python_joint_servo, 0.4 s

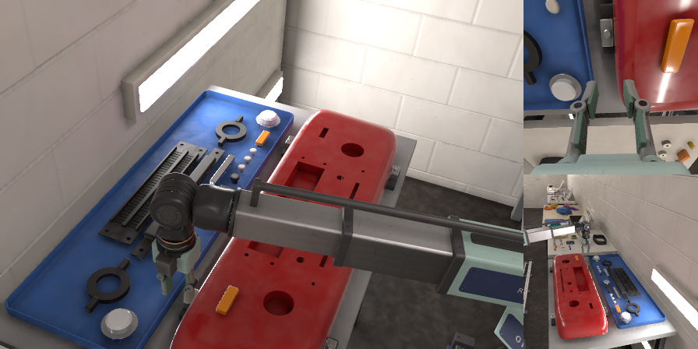R joints 34 95 155 155 0 -95 -75, 684 -432 106, 0 0 -100, -65 76 0, 34. Torso joints 651. Base. Camera 917 268 1006, -38 -67 -64, -89 45 6
arm.servo_j([0.600, 1.652, 0.155, 0.155, 0.005, -1.650, -1.313])
arm.gripper.move(0.034)
torso.move(0.651)
base.move(0.000, 0.000, 0.000)

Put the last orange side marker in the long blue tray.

arm.servo_j([0.625, 1.669, 0.112, 0.113, -0.003, -1.668, -1.347])
